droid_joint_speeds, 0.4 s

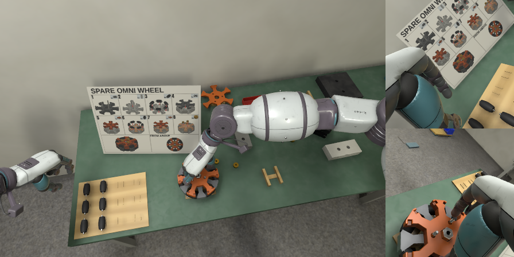R joints 132 33 -104 100 124 -53 -54, 670 48 871, 1 1 -100, -29 96 1, 57, tips 22 5 153, 21 110 154, 9 54 92. L joints 139 71 -99 88 112 -61 -30, 778 467 985, 1 -1 -100, -73 68 -1, 19, tips 21 -31 153, 23 -85 155, 9 -54 93. Torso joints 319. Base. Camera 397 148 1687, 48 -16 -86, -36 -93 -3

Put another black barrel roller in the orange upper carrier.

[0.28, 0.37, -0.10, 0.16, -0.04, 0.10, 0.45, 0.53, 0.000, 0.000, 0.000, 0.000, 0.000, 0.000, 0.000, 0.000, 0.000, -0.17, -0.09, 0.05, -0.15, 0.44, -0.30, -1.01, 0.83, 0.000, 0.000, 0.000, 0.000, 0.000, 0.000, 0.000, 0.000, 0.000, 0.003, 0.000, 0.000, 0.000]
